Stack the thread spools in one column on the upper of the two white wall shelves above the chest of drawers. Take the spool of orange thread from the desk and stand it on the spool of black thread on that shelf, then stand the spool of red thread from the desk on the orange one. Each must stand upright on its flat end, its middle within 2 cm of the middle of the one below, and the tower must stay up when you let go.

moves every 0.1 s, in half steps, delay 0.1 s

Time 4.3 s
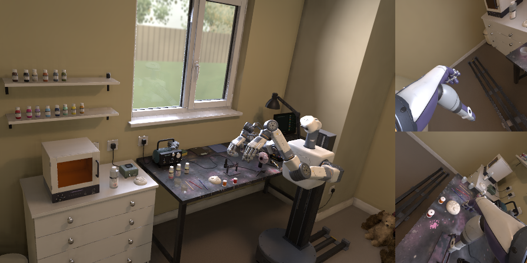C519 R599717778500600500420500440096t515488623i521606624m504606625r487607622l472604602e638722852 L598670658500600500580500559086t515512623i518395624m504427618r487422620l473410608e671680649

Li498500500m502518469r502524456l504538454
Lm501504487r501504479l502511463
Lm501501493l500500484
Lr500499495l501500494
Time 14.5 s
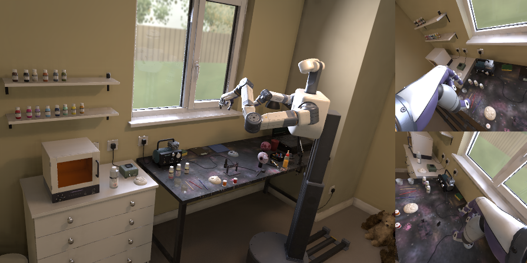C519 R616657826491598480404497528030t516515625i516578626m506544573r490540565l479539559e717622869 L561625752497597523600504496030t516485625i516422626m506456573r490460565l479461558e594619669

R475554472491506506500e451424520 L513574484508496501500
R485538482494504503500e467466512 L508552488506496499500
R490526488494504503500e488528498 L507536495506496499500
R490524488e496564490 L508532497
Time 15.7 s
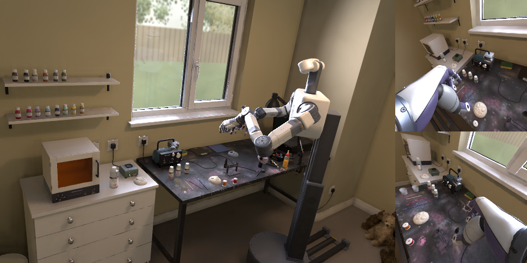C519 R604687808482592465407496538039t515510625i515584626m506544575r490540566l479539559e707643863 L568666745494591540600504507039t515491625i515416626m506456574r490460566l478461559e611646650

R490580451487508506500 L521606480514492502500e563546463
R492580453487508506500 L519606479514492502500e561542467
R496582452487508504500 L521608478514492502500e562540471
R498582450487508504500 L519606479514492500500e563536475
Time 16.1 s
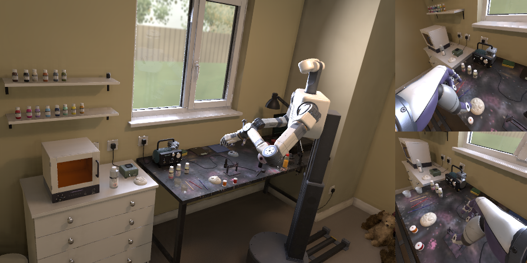C519 R602704797476587457410496543039t515510625i515584626m506544575r490540566l479539559e709659850 L572689741490587549599504513039t515491625i515416626m506456574r490460566l478461559e624656641

R502580449487508506500 L519604481514492500500e562534484
R506580448487508506500 L521606478512492502500e561534488
R508580450487508506500 L521606478512492502500e560534494
R510580450487508506500 L519606479514492502500e561534500
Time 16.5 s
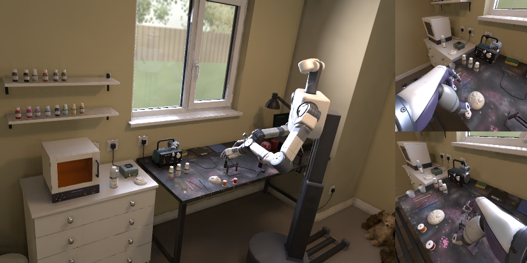C519 R602721786470581450412497548039t515510625i515584626m506544575r490540566l479539559e713670835 L576711737487582556598503519039t515491625i515416626m506456574r490460566l478461559e637663638

R512578449487506506500 L519604481514492502500e560534510
R516578449488506504500 L521606480514492502500e564536518
R518574452488508504500 L519600481512492502500e561536524
R519564456488508504500 L517588483512494500500
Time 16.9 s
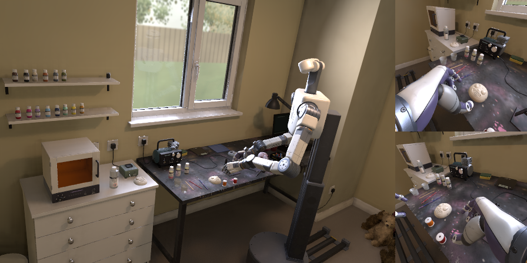C519 R604735777465576445414499552039t515510625i515584626m506544575r490540566l479539559e717678818 L580730733483576563597502524039t515491625i515416626m506456574r490460566l478461559e650670639

R516550465492506503500 L512570486510494500500
R512538476494504503500 L511552490506496501500
R508526485496502503500 L507534495
L502516498502498500500
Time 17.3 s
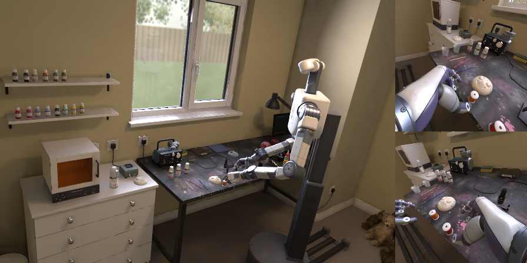C519 R607746769461571442417500555039t515510625i515584626m506544575r490540566l479539559e720681803 L583746730481571568596500527039t515491625i515416626m506456574r490460566l478461559e660676645

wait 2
R500500500
hold
L500500500
R494510491 L498510511
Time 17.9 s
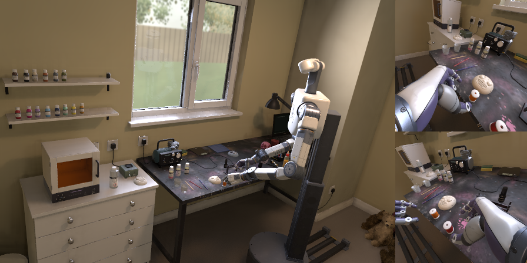C519 R608748768461571441417500556039t515510625i515584626m506544575r490540566l479539559e720681801 L583748730480571568596500528039t515491625i515416626m506456574r490460566l478461559e662677646

R487522480t500502500i500498500 L492522524498500500500t500498500i500502500
R479534471t500506500i500496500m500500499 L488534535t500495500i501504500
R476544467t500503500i500498500m500500499 L487542541t500498500i500502500e494520564
R479544469t500504500i500496500 L490544538t500493499i500507499e497518565
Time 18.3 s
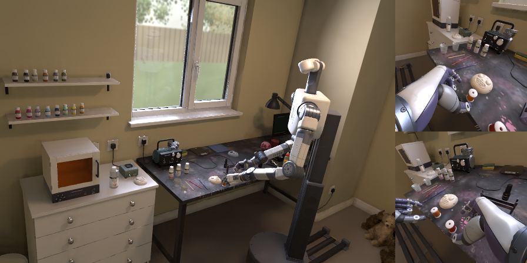C519 R605752764460571441417500556037t515511625i515582626m506544574r490540566l479539559e717682797 L582752734480571568596500528037t515489625i515418626m506456574r490460566l478461559e661680653

R484538474t501514498i502486498m500500498r500501498l500500498 L491538530t500499500i500502500e500514561
R489530482t500503500i500495500m500500501r500501500l501500500 L493530521t500496500i500504500e502510550
R491522485t500506499i500493499m500500501 L496522515t500494500i501507500r500500499e500506536
R497512492t499496501i499504501r500500501l500500501 L497512509t500499500i500502500r500500501e499502520
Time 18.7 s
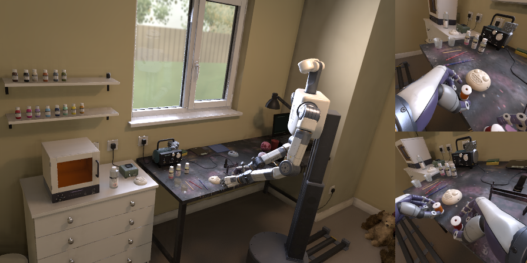C519 R601760759460570441417500556021t516522624i516572625m506544573r490541565l479539558e709684788 L580760741481571568596500528031t515485624i515422625m506456574r490460566l478461559e661683665

Lt500499500r500500501e499502508
Lt500501500r500500501
R500500500
Rt500506500i500496500 Lt500497500i500503500r500500499
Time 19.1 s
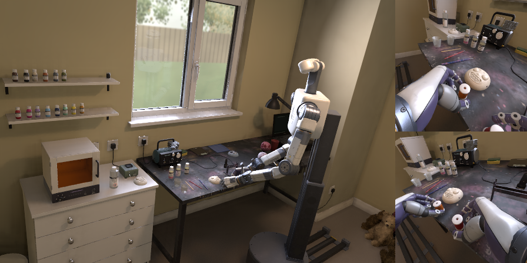C519 R601762758460571441417500556027t515518625i515576626m506544574r490541566l478539559e708684786 L579762742480571568596500528027t515482624i515424625m506456574r490460567l478461559e661683668

Rt500507500i500494500 Lt500495500i500505500
Rt500507500 Lt500495500
Rt500506500i500494500 Lt500495500i500505500
Rt500505500i500494500 Lt500496500i500505500
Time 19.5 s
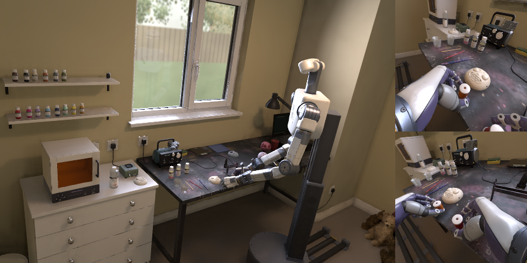C519 R601762758461571441417500556018t515524625i515571626m506544574r490541566l478539559e708684786 L579762742480571568596500528021t515478624i515428625m506456574r490460566l478461559e661683668

Rt500506500i500494500 Lt500496500
Rt500505500i500494500 Lt500496500i500505500
Rt500506500i500494500 Lt500496500i500505500
Rt500506500i501494500 Lt500495500i500505500
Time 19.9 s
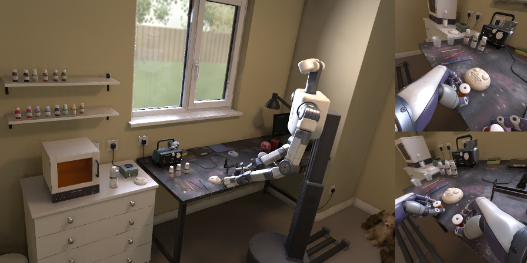C519 R601762758461571441417500556008t515531625i515564626m506544574r490541566l478539559e708684786 L579762742480571568596500528014t515474625i516433625m506456574r490460566l478461559e661683668

Rt500506500i501493500 Lt500495500i500505500
Rt500505498i501494498 Lt499496500i500505500
Rt500509496i501490496m500500498r500500498l501500498 Lt499495500i500505500
Rt501513495i502487495m500500497r500500497 Lt500498499i500502499
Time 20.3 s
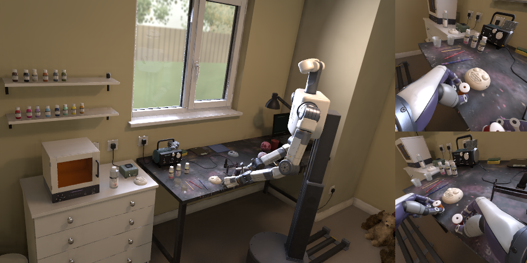C519 R601762758460571441417500556004t515533626i516561627m506544574r490541566l478539559e708684786 L579762742480571567596500528006t515469625i516439626m506456574r490460566l478461559e661683668

Ri502488496l501501497 Lt501494498i501506498m500500499r500500499
Ri502489496m500500497r500500497 Lt501490496i502510496m500500497r500500497l501500497
Rm500500497r500500497l500500498 Lt501488496i502511496
Rm500500497l500500498 Lt501489497m500500497r500500497
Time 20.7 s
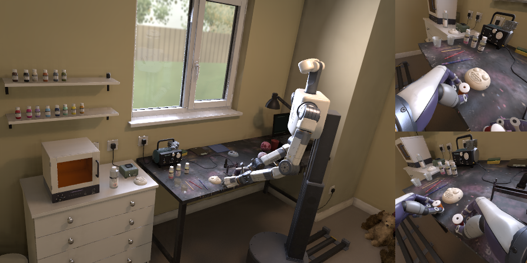C519 R601762758461571441417500556003t515533624i516560626m506544571r490541563l479540557e708684786 L579762742480571567596500528005t515468624i516440625m506456574r490460565l478461559e661683668

R500488500m500500497r500500497l500500498 L500488498m500500497r500500497l501499498
R498472502 L497472496m500500497l501499498
R492452512500502500500t502512496m500500497r500501497l500501498 L492454489500498502500i501510497m500500497r500500497l500500498
R487440520500504500500 L487440482500496502500m500500497r500500497l500500498
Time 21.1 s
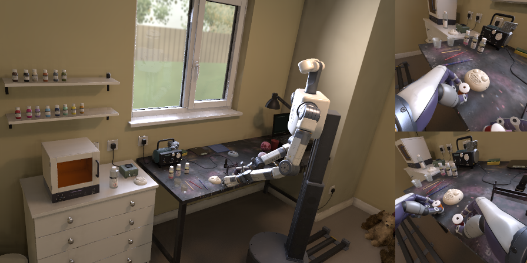C519 R601759758460571441417500556004t515534624i516560625m506544567r490540559l479540554e709684788 L579759742480571567596500528004t515467624i516441625m506456569r490460561l479460555e660683665

R480426536500506500500m500500497r499501498l500501498e511496555 L478426467500494500500e472476430
R472420551500508500500e503494564 L468418453500492498500m500500497r500499498l500499498e467468422
R462418563500510500500 L460418440500488498500e471466426
R459422570498510500500m500501498r500501499l500501499 L459422434500486500500m500500497r500499498l500499498e477466433
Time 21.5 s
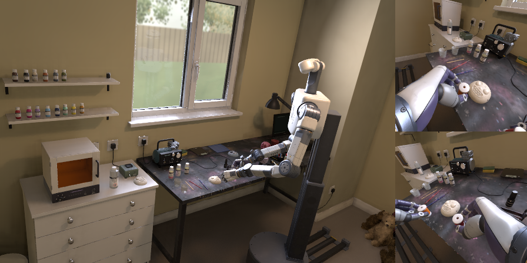C519 R597744765458571443420500559003t515534624i516560625m506544564r490541557l478541552e712683798 L575744735477571566595501532004t515467624i516440625m506456566r490460558l479460553e656678652

R462424573498512500500 L458426428500486500500e479464437
R464428575500514500500 L457430426502486500500e484462442
R462430577500514500500 L459432424502484500500m500499499r499498499e487462445
R463432579500514500500 L459432422500484502500e487462447
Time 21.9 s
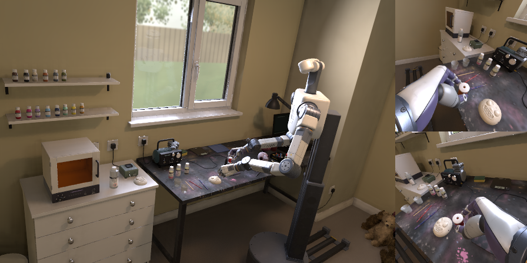C519 R588728781453571447425500566004t515534624i516560625m506545563r490542556l478542551e709682809 L565728720470571564591500542004t515467624i516440625m506456563r490459557l478459551e652670638

R465432581500514500500 L459434422500484502500e489460449
R467432581500514500500 L460434419500482500500e492458451
R469432582500516500500 L464434419500482500500e492456453
R471432582500516500500 L468434418500482500500
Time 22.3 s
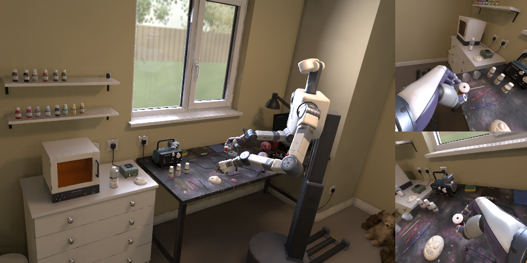C519 R582715796449570451431500573004t515534624i516560625m506545562r490542556l478542551e704680819 L558716705463571560586500552004t515467624i516440625m506455563r490457556l478459551e649662627

R473430582502516500500 L470434416500482500500
R473428582502516502500 L472432415500482500500
R477428583500518500500 L474432415500480500500e497448458
R481426582500518500500 L476432417500480500500e497446460
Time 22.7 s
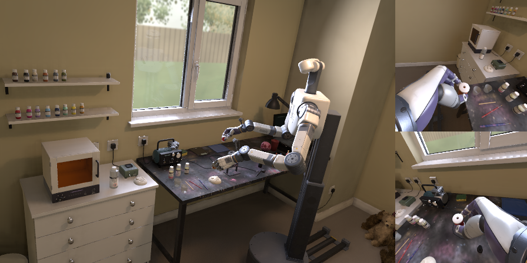C519 R575699815443571459441500581004t515534624i516560625m506545562r490542556l478542551e699677826 L550700685455571554577500564004t515467624i516440625m506455563r490457556l478459551e649652618

R485424580500516500500 L480430418500482500500e502444461
R487424579500516500500 L482428416500480500500e504444463
R490422577500518500500 L486428417500480500500e506442464
R494422576500518500500 L488428419500480500500e509440466
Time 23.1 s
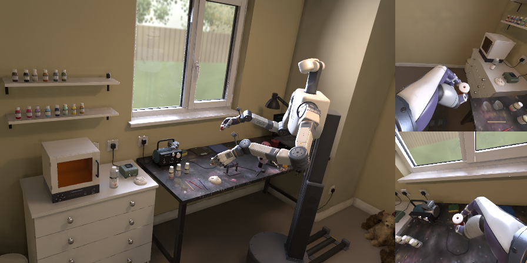C519 R571683833438571466452500588004t515534624i516560625m506545562r490542556l478542551e693673834 L545685667447571547567500574004t515467624i516440625m506455563r490457556l478459551e649641609

R496418576502518500500 L493426420500480500500e512436465
R500416575500518500500 L496424417500480500500e513432467
R506414572500518500500 L501422419498480500500e517428469
R510414569500520500500t503512497r500501499 L503422420500480500500e518424473
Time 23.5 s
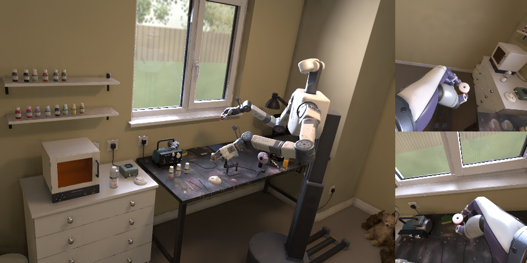C519 R570666849434571474464500593004t515534624i516560625m506545562r490542556l478542551e687668840 L543669650441571539555500583004t515467624i516440625m506455563r490457556l478459551e651627602

R513412567500520500500 L507420422500480500500
R517414564500518500500 L510420425500482500500
R522410561502518500500 L514420427500482500500
R526410559502518500500e478456536 L518420428500480500500
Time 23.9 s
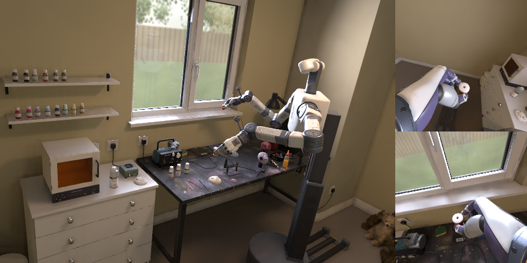C519 R573647864431570483477500597004t517534625i516560625m506545562r490543556l478542551e681661847 L544652633436571530543500590004t515467624i516440625m506455563r490457556l478459551e655610597

R530408556500518500500 L523416429500480500500
R534410555500518500500 L525416431500482500500
R537410551500516500500 L527416433500482500500
R540406546500516500500 L532414434500480498500
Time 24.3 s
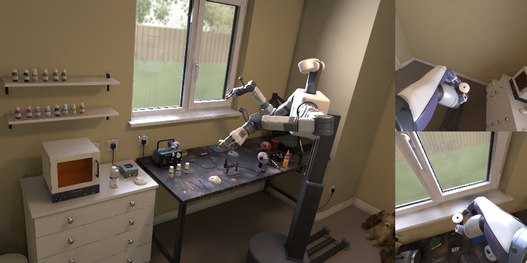C519 R579628876429570493490500599004t517534625i516560625m506545562r490543556l478542551e677652854 L548635617432570521530500595004t515467624i516440625m506455563r490457556l478459551e662587596

R543406541500516500500e486442535 L536416437500482498500
R547406539500516498500 L538416439498482500500
R551408536500516498500 L541416440500482500500
R554408534500516500500t500512496 L545414442500482500500
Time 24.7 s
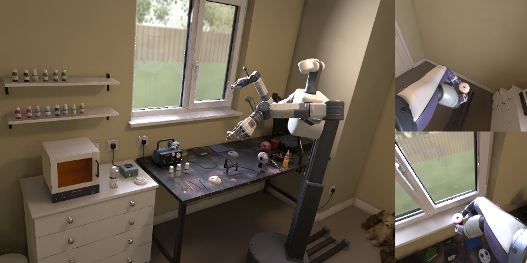C519 R587611884429570500500500600004t517534625i516560625m506545562r490543556l478542551e673641861 L554620605430571513518500598004t515467624i516440625m506455563r490457556l478459551e671570599

R556408531500516500500 L548414445500484500500
R557410527500514500500 L548418449500484500500
R550424522500512500500 L542428459500486500500
R537444514502510500500 L531446468500490498500
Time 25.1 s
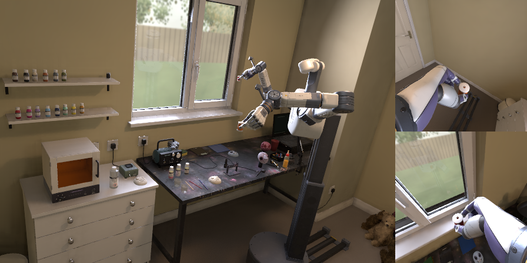C519 R600589892430571509513501599004t516534624i516560625m506545562r490543556l478542551e671628866 L565599592429570503504500600004t515467624i516440625m506455563r490457556l478459551e683561604

R519470507 L517470483
R505490503 Le507490507
Re507496503
hold
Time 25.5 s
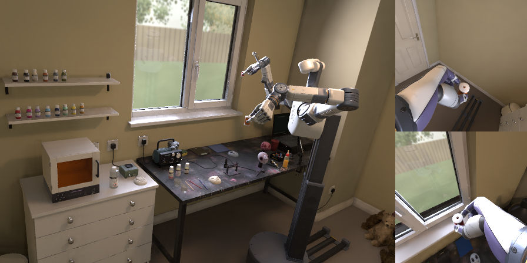C519 R606581895430571512517500598004t516534624i516560625m506545562r490543556l478542551e671622868 L570592587429571500500500600004t515467624i516440625m506455563r490457556l478459551e687558606

R500500500
hold
B501501498
B503503494
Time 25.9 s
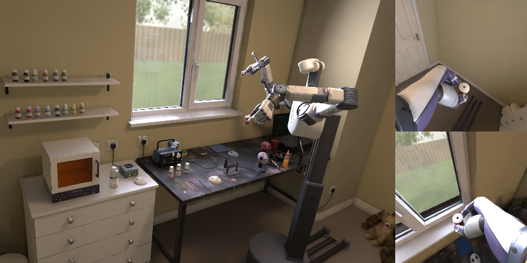C519 R605581895430571512517500598004t516534624i516560625m506545562r490543556l478542551e672622868 L570592587430571500500500600004t515467624i516440625m506455563r490457556l478459551e687557606

B506506489
B509510483
B512513478
B515516473
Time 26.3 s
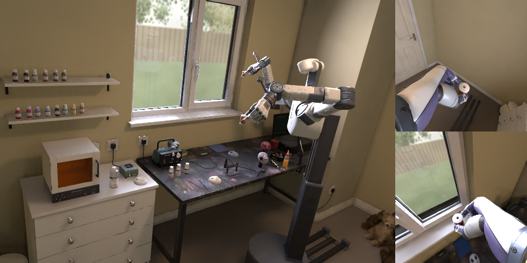C519 R608581896431570514520500598004t516534624i516560625m506545562r490543556l478542551e674622867 L563592590429571502503500600004t515467624i516440625m506455563r490457556l478459551e680557604

B517520468
B519523463
B522527458
B524531454
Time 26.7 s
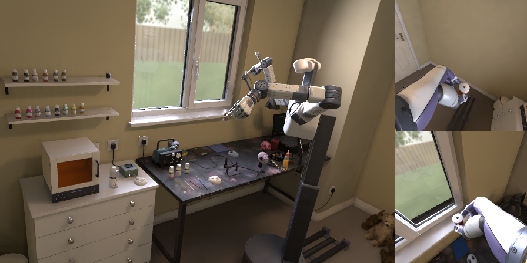C519 R614581897432570520528500596004t516534624i516560625m506545562r490543556l478542551e678622863 L546592595430571507511500599004t515467624i516440625m506455563r490457556l478459551e660557601

B525536450
B526541446
L497502496500500502500 B527545442
B528550439
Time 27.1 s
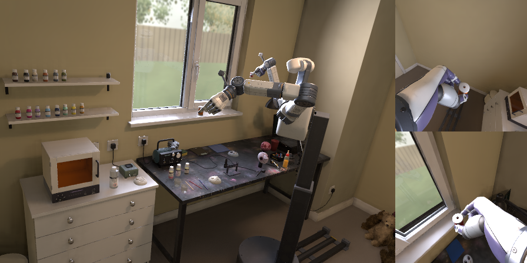C519 R627581896436570530542500591004t516534624i516560625m506545562r490543556l478542551e684622853 L511592609432571518526500596004t515467624i516440625m506455563r490457556l478459551e628557596

B527554437
B525559434
B524564431
B522567430
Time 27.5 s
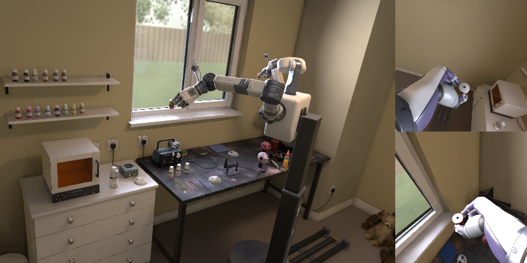C519 R641581887443570542559500581004t516534624i516560625m506545562r490543556l478542551e689622834 L474592627436570531544500590004t515467624i516440625m506455563r490457556l478459551e587557592

B519570429
B516572427
B512574426
B507576426
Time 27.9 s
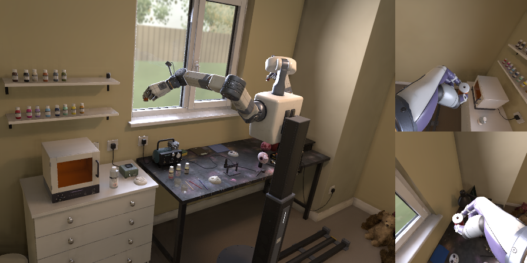C519 R656581868453570553574500567004t516534624i516560625m506545562r490543556l478542551e693622806 L438592649444570544562500579004t515467624i516440625m506455563r490457556l478459551e541557591

B503577425
B500576426
L499500496 B496573428
B491572429
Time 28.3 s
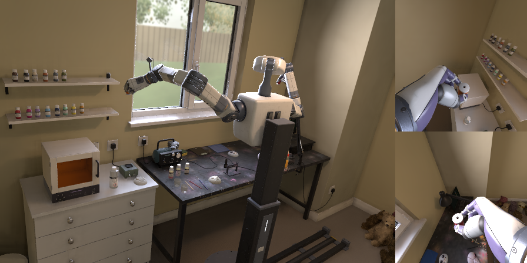C519 R670581843464570561586500551004t516534624i516560625m506545562r490543556l478542551e693622771 L413592670453571553576500565004t515467624i516440625m506455563r490457556l478459551e498557594

B488570429
B485565431
B482561434
B481557437
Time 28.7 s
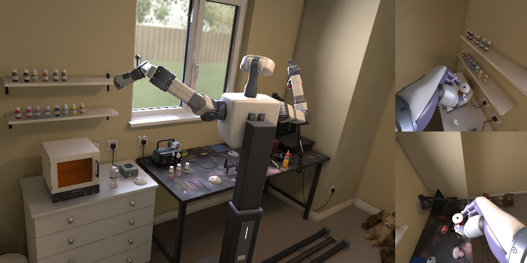C519 R681581809477570567595500532004t516534624i516560625m506545562r490543556l478542551e690622733 L394592693466571562588500548004t515467624i516440625m506455563r490457556l478459551e463557600

B480553439
B478548441
B478542446
B479537451
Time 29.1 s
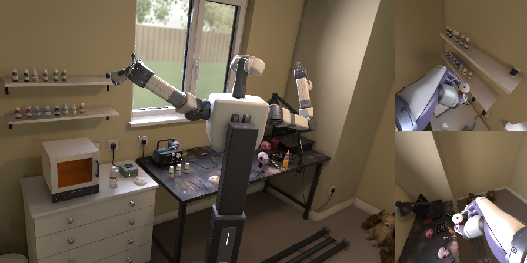C519 R691581769492570571599500512004t516534624i516560625m506545562r490543556l478542551e685622697 L386592715479571568596500529004t515467624i516440625m506455563r490457556l478459551e438557608

B480533455
B481529458
B483525462
B485521467
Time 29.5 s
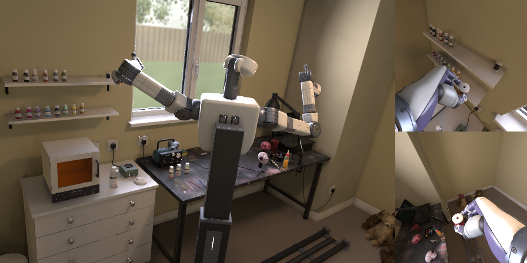C519 R695581740501570571600500498004t516534624i516560625m506545562r490543556l478542551e680622670 L386592728489570570599500516004t515467624i516440625m506455563r490457556l478459551e422557615

Lt502489497 B486516473
B488513478
B492510483
B494507488
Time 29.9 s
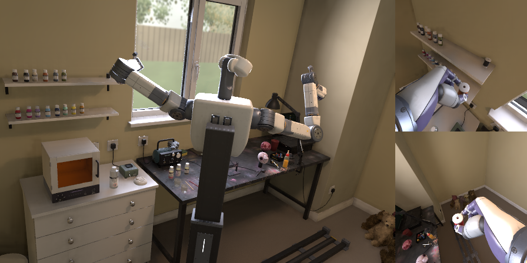C519 R697581721508570571599500490004t516534624i516560625m506545562r490543556l478542551e676622653 L388592736495570571600500507004t516467624i516440625m506455563r490457556l478459551e415557621

B497504493
hold
hold
hold
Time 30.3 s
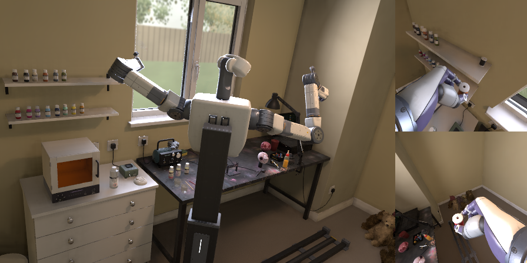C519 R698581716509570570599500487004t516534624i516560625m506545562r490543556l478542551e675622649 L389592738497570571600500505004t516467624i516440625m506455563r490457556l478459551e413557622

hold
hold
hold
hold
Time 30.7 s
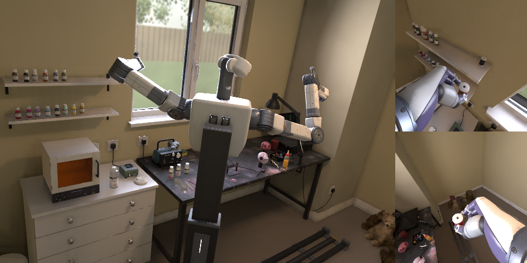C519 R698581716509571570599500487004t516534624i516560625m506545562r490543556l478542551e675622649 L389592738496570571600500505004t516467624i516440625m506455563r490457556l478459551e413557622

hold
hold
hold
L487484508500498500500
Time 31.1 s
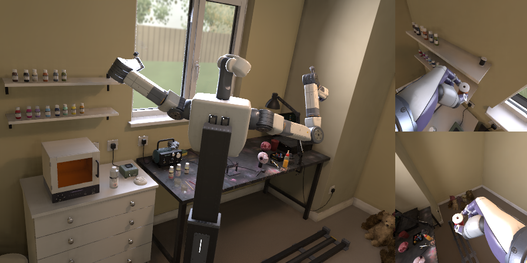C519 R698581717509571570599500487004t516534624i516560625m506545562r490543556l478542551e675622649 L389592738496570571600500505004t516467624i516440625m506455563r490457556l478459551e413557622

L471468519500494500500
L451452533500490500500
L434444543500488500500
L424446553500486500500e504488572
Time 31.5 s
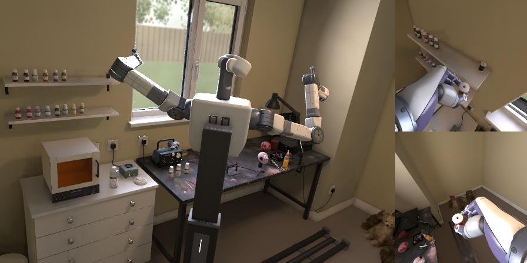C519 R698581716509570570599500487004t516534624i516560625m506545562r490543556l478542551e675622649 L383586742494570571600500509004t516467624i516440625m506455563r490457556l478459551e413557627

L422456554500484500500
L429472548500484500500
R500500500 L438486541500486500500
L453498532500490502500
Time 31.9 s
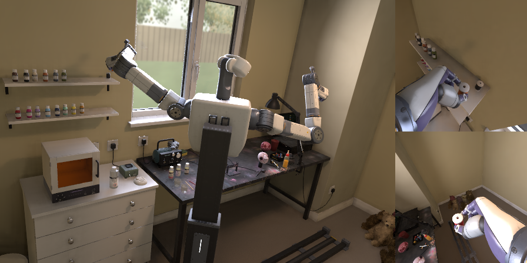C519 R698581717509571570599500487004t516534624i516560625m506545562r490543556l478542551e675622649 L367577752487571569598500519004t516467624i516440625m506455563r490457556l478459551e414555643

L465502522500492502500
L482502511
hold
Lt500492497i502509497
